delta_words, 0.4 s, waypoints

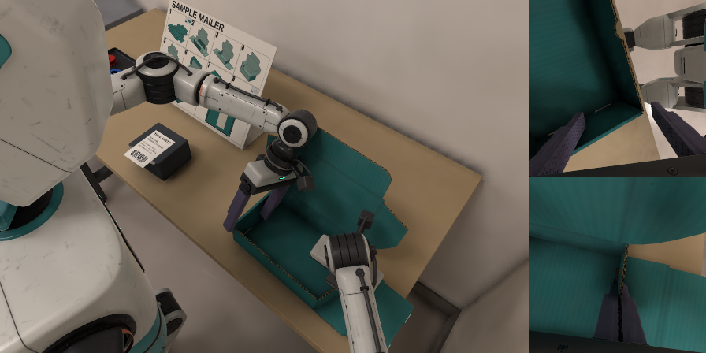R 174 773 330, 17 95 26, 78 3 -62, 2. L -39 713 443, -39 90 -21, -71 -44 -55, 102. Base. Camera 790, 0 78 62, 100 0 0

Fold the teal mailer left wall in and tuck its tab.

R right 5 down 16 near 9 tipnear 3 tipright 1 close 2 L right 3 down 2 away 13 tipnear 2 cw 3 tipleft 7 close 22 B500500500
